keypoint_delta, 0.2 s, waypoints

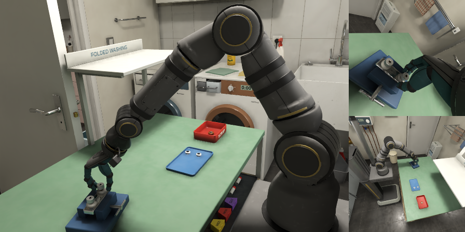R -220 433 622, 3 100 0, -96 2 28, 27, tips 13 19 105, 20 59 105, 6 59 105. Base. Camera 512, -2 36 93, 100 6 0

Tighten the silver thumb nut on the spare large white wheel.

R500496501497501521495500478t500499500i500499500m500500500 B500500500
